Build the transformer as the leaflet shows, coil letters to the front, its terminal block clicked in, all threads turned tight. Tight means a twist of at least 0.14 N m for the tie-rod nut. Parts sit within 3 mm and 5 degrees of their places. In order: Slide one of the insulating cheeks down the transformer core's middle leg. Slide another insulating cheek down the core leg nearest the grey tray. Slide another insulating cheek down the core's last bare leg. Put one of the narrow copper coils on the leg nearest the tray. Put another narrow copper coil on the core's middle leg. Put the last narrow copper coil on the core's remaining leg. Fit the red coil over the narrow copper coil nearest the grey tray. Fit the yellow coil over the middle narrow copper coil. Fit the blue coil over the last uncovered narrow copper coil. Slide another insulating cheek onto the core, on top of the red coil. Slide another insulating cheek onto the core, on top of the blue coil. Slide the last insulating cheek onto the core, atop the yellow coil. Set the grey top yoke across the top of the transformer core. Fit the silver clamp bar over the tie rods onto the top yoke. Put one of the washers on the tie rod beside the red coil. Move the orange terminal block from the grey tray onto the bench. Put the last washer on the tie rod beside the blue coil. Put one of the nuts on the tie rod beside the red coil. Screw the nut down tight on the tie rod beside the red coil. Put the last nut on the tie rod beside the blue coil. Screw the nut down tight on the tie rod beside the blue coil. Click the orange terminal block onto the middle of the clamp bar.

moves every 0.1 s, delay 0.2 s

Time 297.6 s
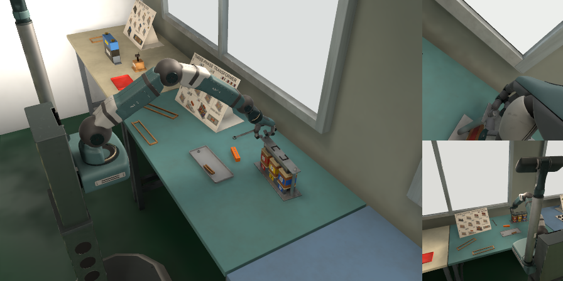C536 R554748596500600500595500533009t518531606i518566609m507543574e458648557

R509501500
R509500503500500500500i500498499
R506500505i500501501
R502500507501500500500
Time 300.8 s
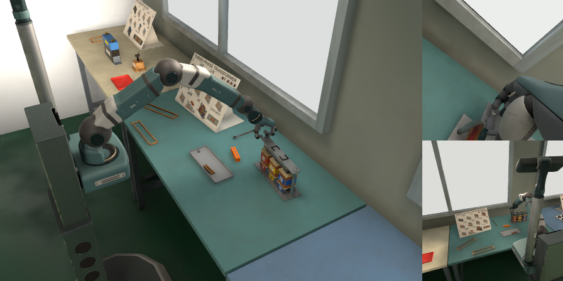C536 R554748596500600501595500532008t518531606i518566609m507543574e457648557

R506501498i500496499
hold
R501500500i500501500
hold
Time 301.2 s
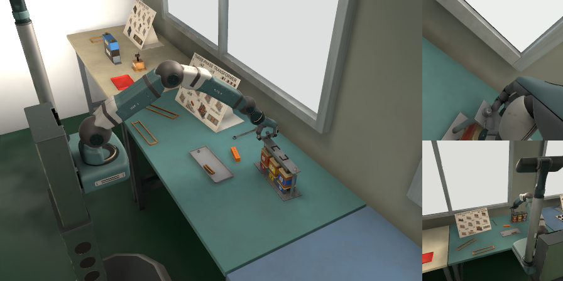C536 R556748594500600500595500532006t518531606i518562608m507543574e459650557

hold
R502500501i500501500
R505500504
R505500506
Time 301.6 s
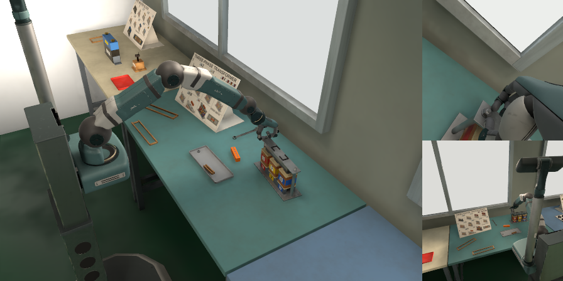C536 R557748594500600500595500532006t518531607i518562608m507543574e459650557

R502500507501500501500
R500500508
R499501508t502501498
R497501506
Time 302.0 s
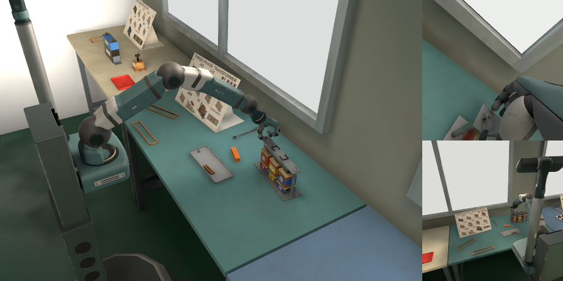C536 R558748596499600500595501532008t516530608i518563608m507543574e459651558

R494501503t502502498
R492500499
R491500495t500501500
R494500494t499500500
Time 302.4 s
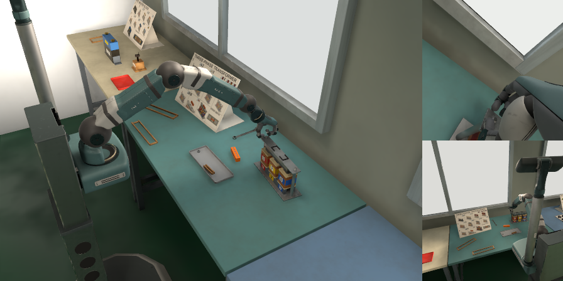C536 R555748598499600501595500533007t518531606i518563608m507543574e458650558

R498501493
R500500492
R501500492499500500500i500496499
R503501494i500495499
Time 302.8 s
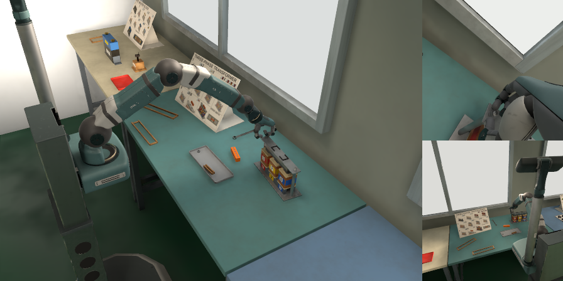C536 R554748596500600501595500532008t518531606i518566608m507543574e457648558

R506502497
R509502500i500496499
R509501503t500500501
R506499505i500501500
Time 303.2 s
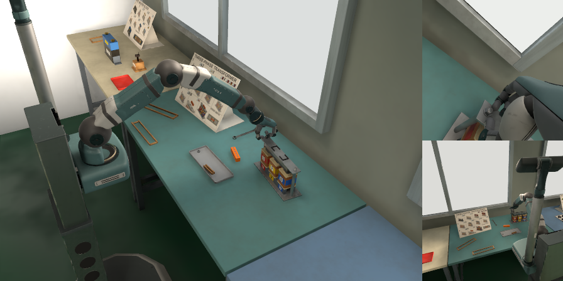C536 R556748594500600500595500532007t517531606i518563608m507543574e458649557

R502499506501500500500
R500500507t501501499
R499501508501500500500
R497501507
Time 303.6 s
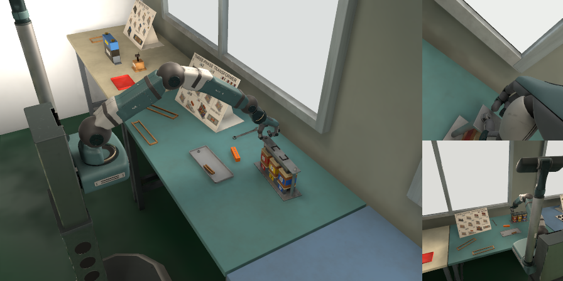C536 R558748596499600500595500532008t516530608i518562608m507543574e459651558

R494501503t503502498
R492500499
R491499496t500501500
R494500494t499500500
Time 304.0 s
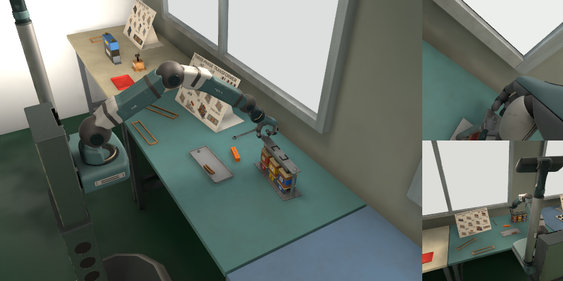C536 R556748598499600501595500532007t518531606i518563608m507543574e459650558

R498501493t499499501
R500501492499500500500
R501500491
R503501493i500496499
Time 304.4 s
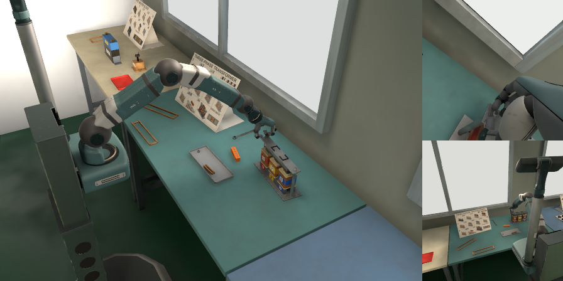C536 R554748596500600501595500532008t518531606i518566609m507543574e457648557

R506501497i500495499
R506502499i500496499
hold
R501500499500500500500i500501500
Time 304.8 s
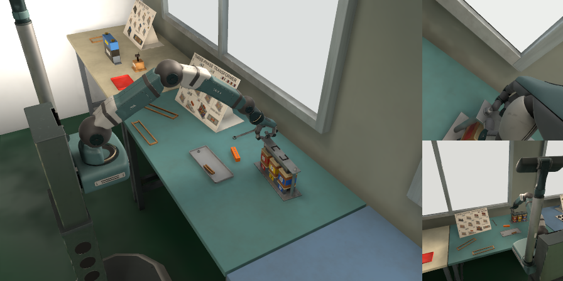C536 R555748594500600500595500532008t518530607i518563608m507543574e458649557

hold
hold
R503500502
R507499504
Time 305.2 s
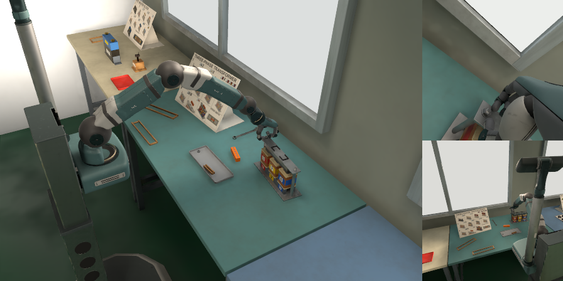C536 R556748594500600500595500532007t518530607i518562607m507543574e459650557

R506499506
R502500507
R501500508501500500500t501502499
R500501508t502502498
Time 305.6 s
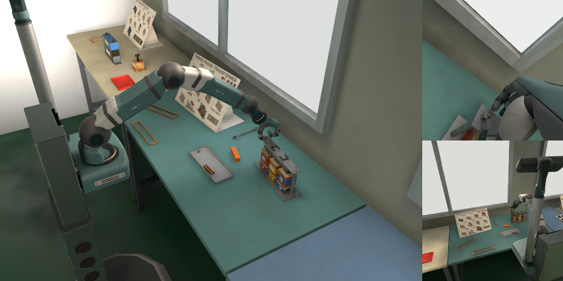C536 R558748595500600500595500532008t517529608i518563608m507543574e460651557

R497502507t503503498
R493502503t503504497
R491500498
R490499495t500501499
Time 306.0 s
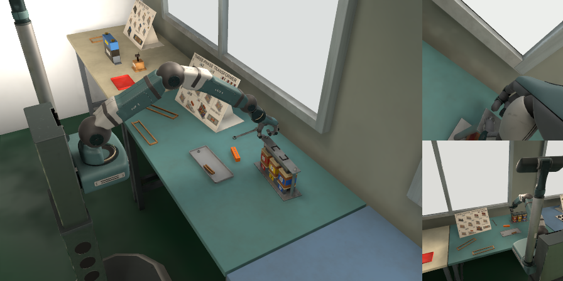C536 R557748598499600501595500532008t518530607i518563608m507543574e459651558

R493499494t499499501
R497501493
R500502491499500500500
R501502490i500496499
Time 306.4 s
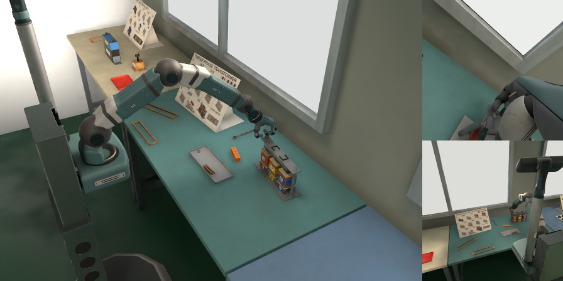C536 R554747597500600501595500532007t518532605i518566608m507543574e457648558

R503501493i500495498
R507501497i500494499
R509501500
R510500503500500500500i500499500
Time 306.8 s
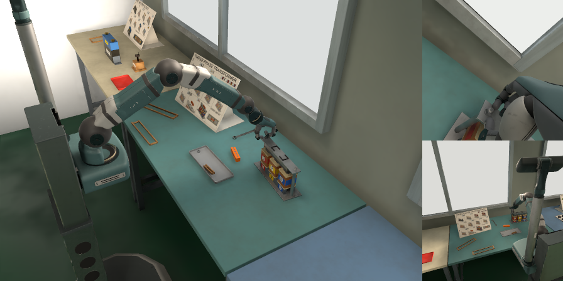C536 R555748594500600500595500532008t518531606i518564608m507543574e458649557

R507500506i500501500
R503500507i500502500
R500500508501500500500
R499501508
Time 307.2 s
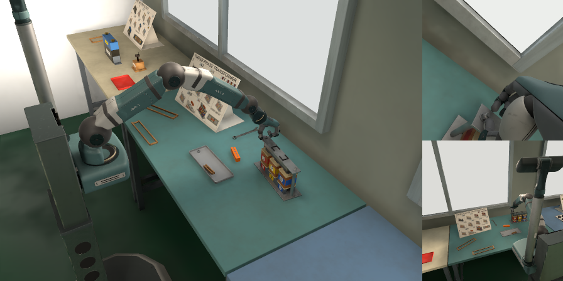C536 R558748595500600500595500532008t517529607i518562608m507543574e460652557

R497501507t503502498
R493502504t504503498
R491501499t503503498
R490500495t501501499
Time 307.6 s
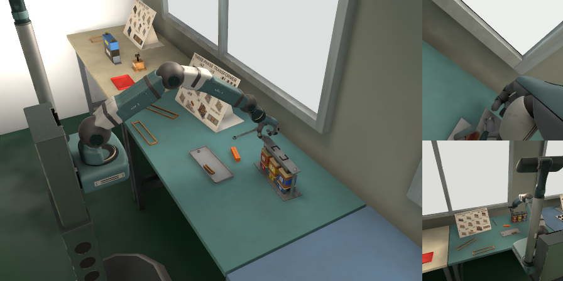C536 R557748598499600501595500533008t516529607i518563608m507543574e459651558

R493499493t499499500
R498501493
R500501492t499499501i500497499
R501500491499500500500i500496499
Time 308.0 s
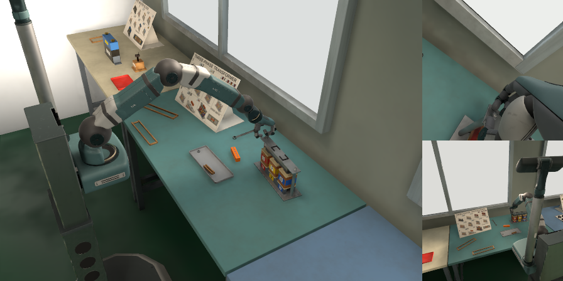C536 R554748597500600501595500533008t519532606i518566609m507543574e457648558

R504500493i500494498
R507501497
R507501499i501495498
Ri500499500
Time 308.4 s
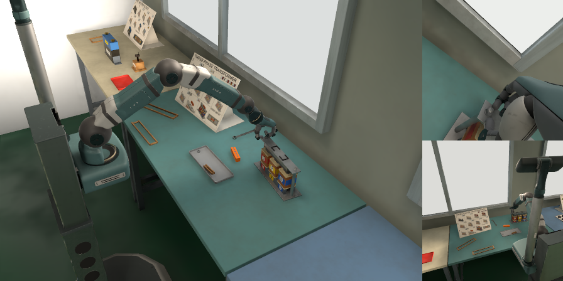C536 R555748594500600500595500532008t518530606i517565608m507543574e458648557

Ri500501501
R500500500i500502501
hold
hold
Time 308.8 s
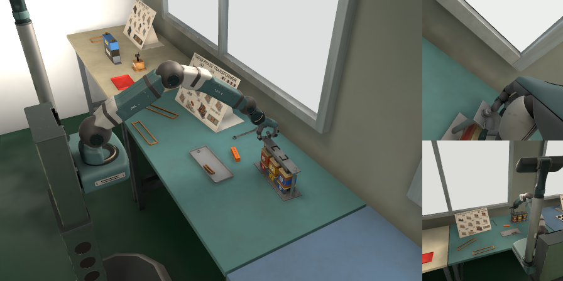C536 R557748594500600500595500532007t518531607i518562608m507543574e459650557

R499500505497495501500t500499500i500502500
R498500508493490501500
R499500507492488499500
R500500503493488497500t500505500i500495500
R500500501495492498500
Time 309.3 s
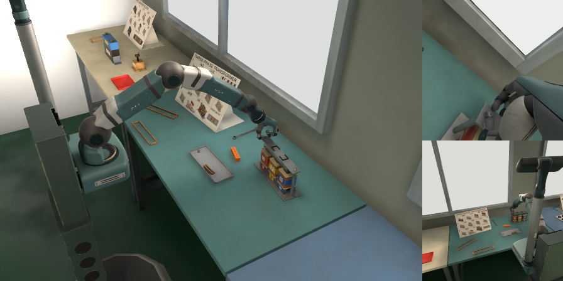C536 R556748595499600495592503539008t518530606i518564608m507543574e459651558

Ri500495500
Ri501495500
Rt500497500i501495500
Ri500499500
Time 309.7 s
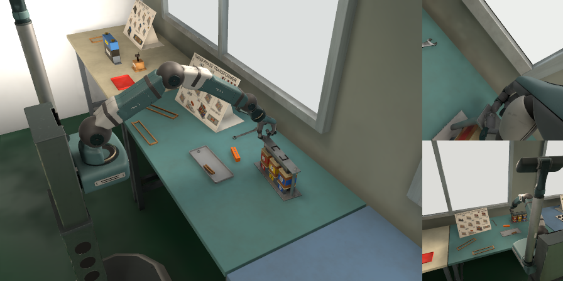C536 R556748596503599488587504549002t518534607i518560608m507543574e459651559

Rt500502498i500497498m500500499
Rt501505498i501496497m500500498
Ri501495497m500500497
Rt501505498i501494497
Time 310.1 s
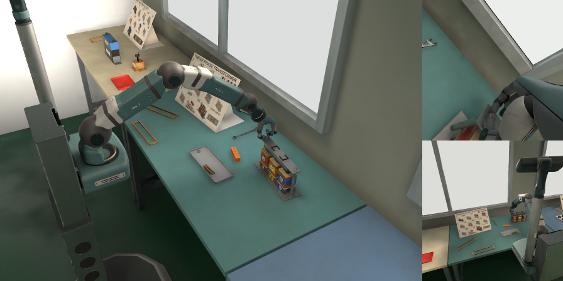C536 R556748596503599488587504549002t518533606i518557608m507543573e459651559

Rt500505498i501493497m500500498
R500500500501501500500t500506497i501493496
R500500499503506502500i502492496m500500498
R500501499506510503500t501507496i502492495
R500501498508513503500
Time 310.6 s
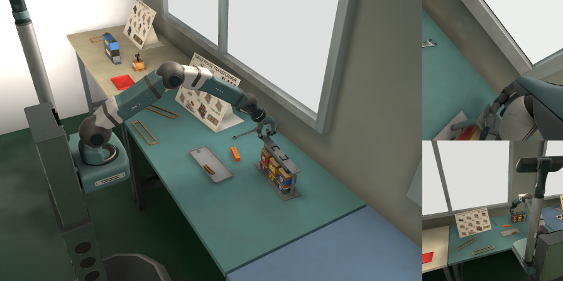C536 R556748596503599488587504549001t517534606i518557608m507543570e459651559

R500501498508514503500t501508496i501491495
R500501498508513503500
R499501498509513503500t502509496i501489494m500501499
R499501498509514502500
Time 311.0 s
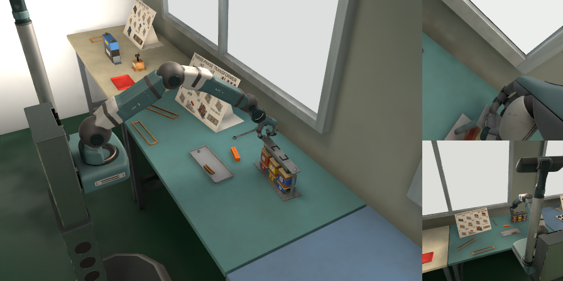C536 R556748596496600500595503531001t517534606i519558608m507543569e459651558

R499501498509514502500t502510495i502488493
R499501498509513501500
R499502498509513501500t503512494i503487492m500500499
R499502498510514500500
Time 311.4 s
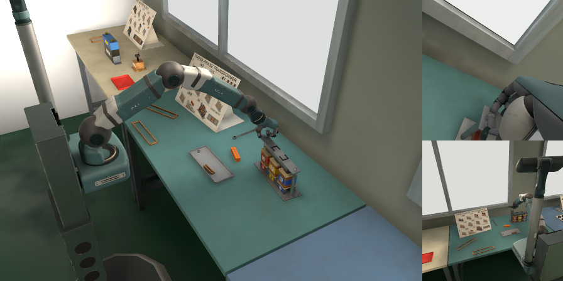C536 R556748596495599513599504514002t517534606i518558608m507544568e459650557

R499502498510513500500
R499502498508510500500t502513493i503486492m500500499
R499502498506507500500
R499502498504505500500t503514492i503485491
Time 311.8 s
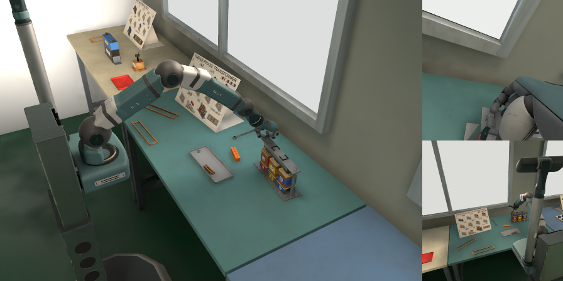C536 R556748596498596528600503495002t517534606i518558608m507544567e458649556

R499502499504505500500
R499502499505505500500t503516491i503484490m500500499
R499502499505505499500
R499502499504505499500t503517490i503483489m500500499
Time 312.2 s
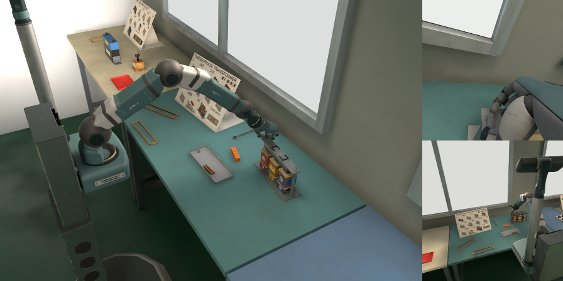C536 R556748596502594535599503487002t517534606i519558608m507544567e458648556

R499502499504505500500
R499502499505505500500i503482488m500500499
R498502499505505499500t504518489
R498502499505505499500
